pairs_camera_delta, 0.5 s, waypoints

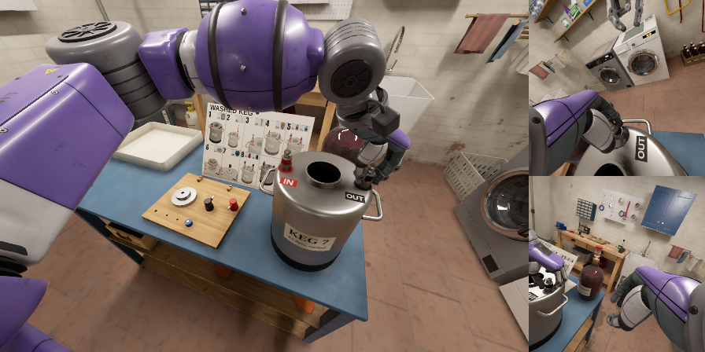R 405 3 191, -25 51 83, 21 -80 56, 20, tips 15 29 125, 24 64 125, 6 64 125, -10 40 66. L 202 3 348, -1 74 68, -97 17 -19, 16, tips 16 -34 124, 23 -64 124, 6 -67 124, -10 -42 57. Base. Head 18 43. Camera 524, 0 -74 -68

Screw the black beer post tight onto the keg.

R: position x=+1 y=+0 z=+0 grip=+1 thumb thumb_x=+0 thumb_y=+0 thumb_z=+0 index index_x=+0 index_y=+0 index_z=+0 middle middle_x=+0 middle_y=+1 middle_z=+0 ring ring_x=+0 ring_y=+0 ring_z=+0 | L: position x=+2 y=-3 z=+1 rotation rx=-0.2 ry=+36.0 rz=+32.3 grip=-14 thumb thumb_x=+0 thumb_y=-5 thumb_z=-1 index index_x=+0 index_y=+1 index_z=+0 middle middle_x=+0 middle_y=+2 middle_z=+0 ring ring_x=+0 ring_y=+0 ring_z=+0 | base forward=-1 left=+0 turn_left=+0.0
